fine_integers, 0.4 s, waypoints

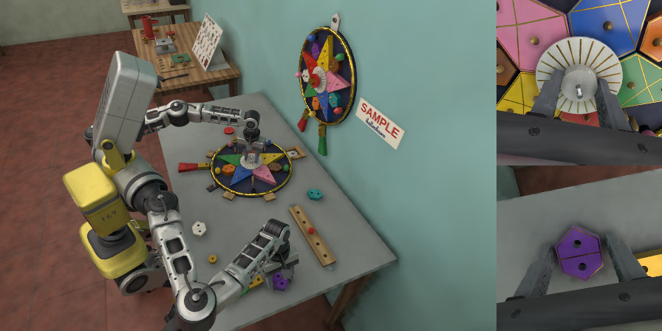R 234 -534 17, -9 -26 -96, -95 32 1, 61. L 529 -81 47, 0 0 -100, -46 89 0, 39. Base. Camera -96 -746 900, 48 53 -70, 74 -67 0
23386,-53364,1690,16985,-23569,2290,6119,52895,-8111,4654,7502,-30490,-19,3862,0,0,0

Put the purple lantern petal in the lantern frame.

23386,-53363,1687,16986,-23568,2291,6119,52897,-8105,4009,7504,-30489,-22,2879,1,-1,-3
